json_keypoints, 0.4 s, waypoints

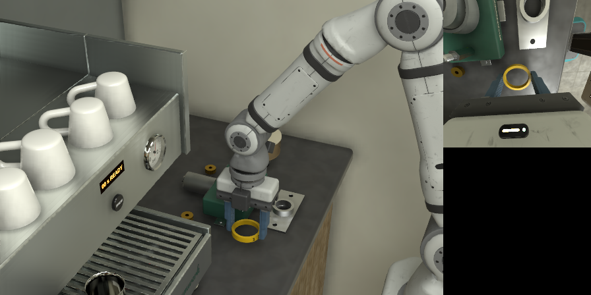R 448 -31 36, 0 0 -100, -100 1 0, 58. Base. Camera 121 906 864, 32 -78 -54, -93 -37 0
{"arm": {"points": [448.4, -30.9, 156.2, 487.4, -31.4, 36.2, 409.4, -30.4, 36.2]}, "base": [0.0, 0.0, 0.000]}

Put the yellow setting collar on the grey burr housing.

{"arm": {"points": [477.3, -82.7, 238.6, 514.1, -83.2, 118.6, 440.4, -82.1, 118.6]}, "base": [-0.1, 0.0, 0.000]}
